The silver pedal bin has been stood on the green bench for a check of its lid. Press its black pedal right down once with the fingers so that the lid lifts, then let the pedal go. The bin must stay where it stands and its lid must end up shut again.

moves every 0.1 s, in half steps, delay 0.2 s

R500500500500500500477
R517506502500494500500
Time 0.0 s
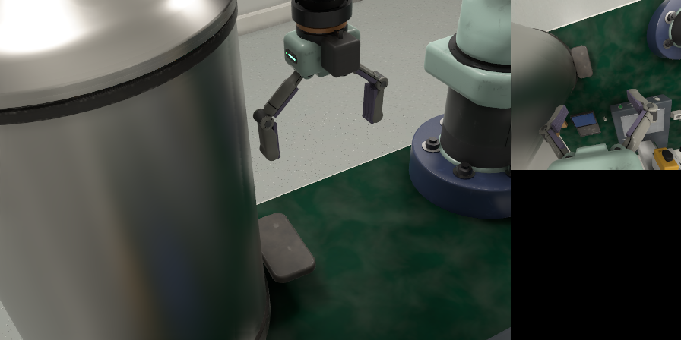C539 R513576354500600500590500543092e554483386

R541516503501486502460
R537538509501484507460
R507566515498488517460
R465586523496496527469
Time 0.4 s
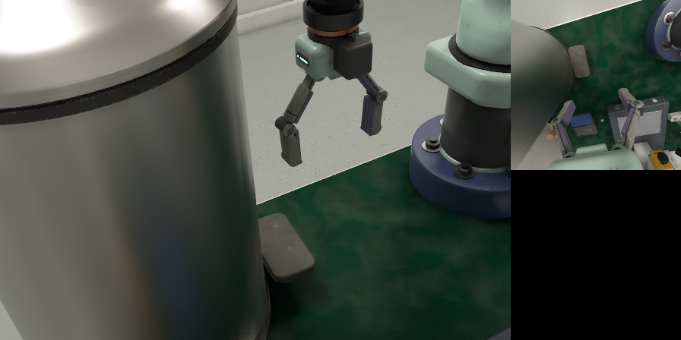C539 R516578354500600500588500547063e555482387

R433596528493502533465
R426590528495504532500
R433576522496504527500
R451552516496502518500
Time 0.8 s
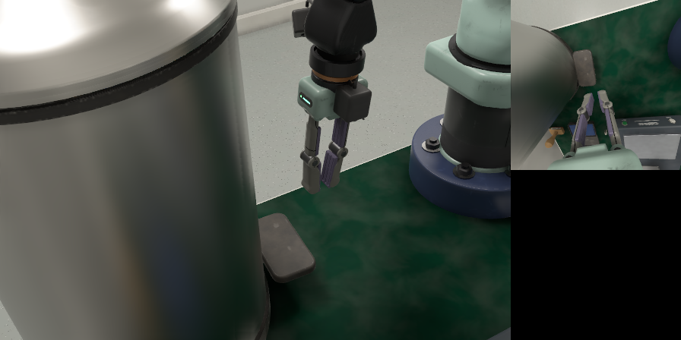C539 R511591357486599498586513549003e550484382

R472530507
R487512503499500506500
R496504501
hold
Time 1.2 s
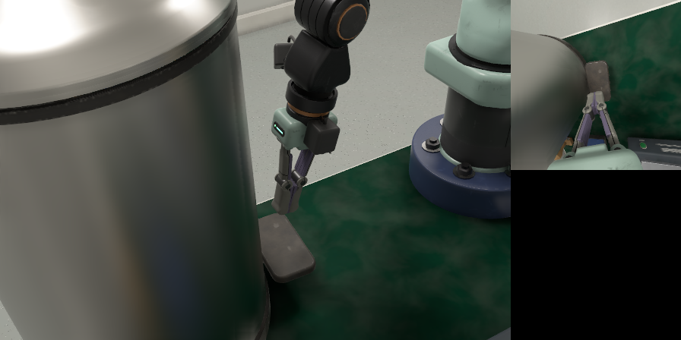C539 R504599360477597496585522548000e541488376

hold
R500506500
R498530501
R497554502
R497562502
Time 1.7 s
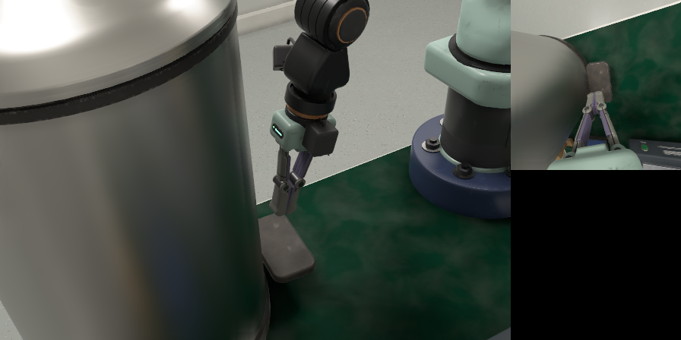C539 R503599360476597496585523548000e540489376

R498554501
R500540500
R500530500
R500528500
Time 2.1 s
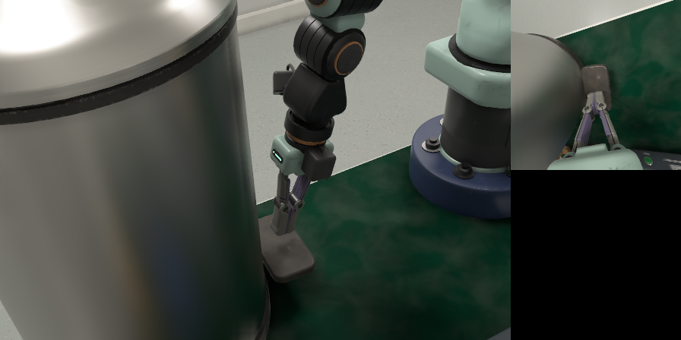C539 R503607360476597496585523548000e533494370

R500528500
R500530500
R500538500
R500540500
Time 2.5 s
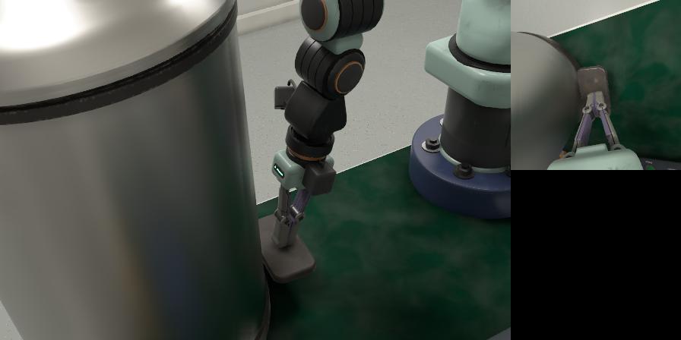C539 R503611360476597496585523548000e531497368

R500540500e468534485
R500538500
R500532500
R500524500
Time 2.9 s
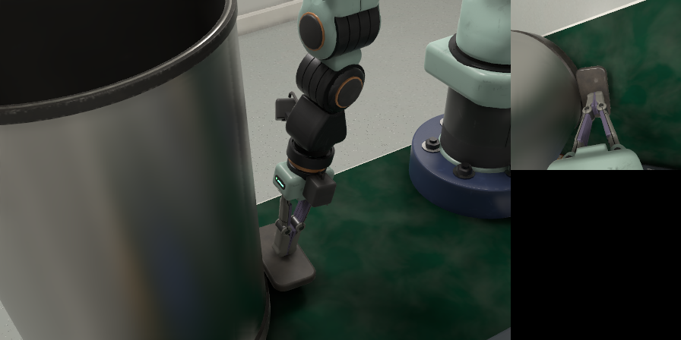C539 R503615360476597496585523548000e527500366

hold
hold
hold
R501494502
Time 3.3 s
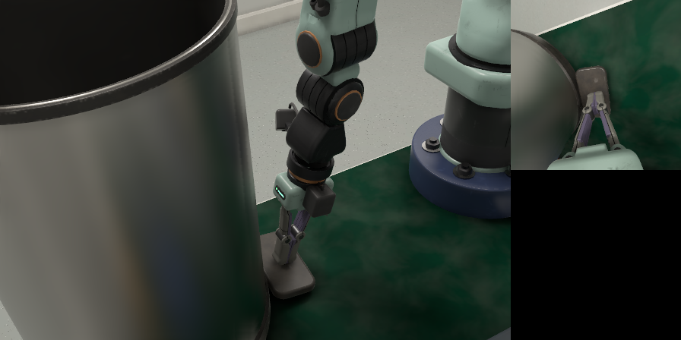C539 R503618360475597496585523548000e525502365

R501476502
R501454502
R502436499
R510426497506492501500
R522420493510484500500
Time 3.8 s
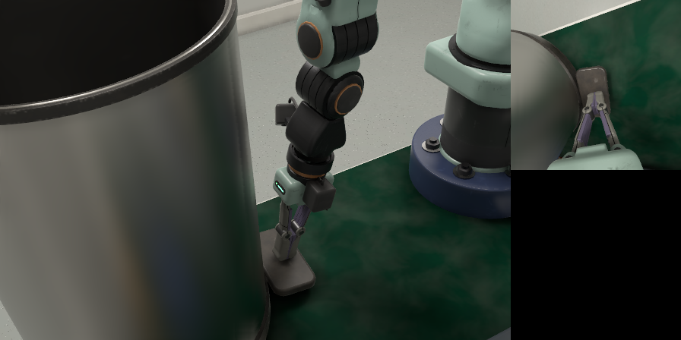C539 R503615360476597496585523548000e527500366

R544418488513476494500
R563416486516472488540
R574414484518468484540
R576410486518468484540
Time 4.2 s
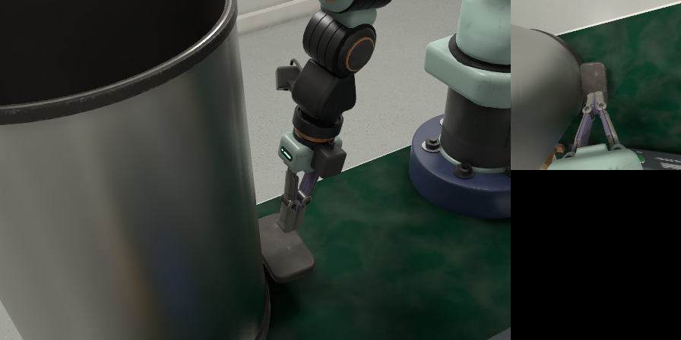C539 R506603359476597499582521554000e538491372

R562414492514472489540
R546422497511478494540
R527446502507486499540
R513470500504494499532
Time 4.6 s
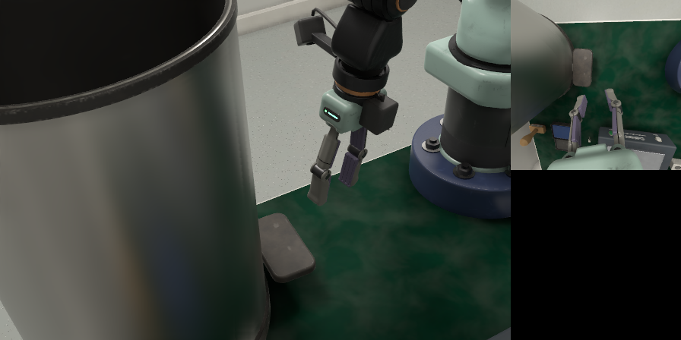C539 R517590357484599504572509568043e552484381

hold
hold
R500500500500500500500
hold
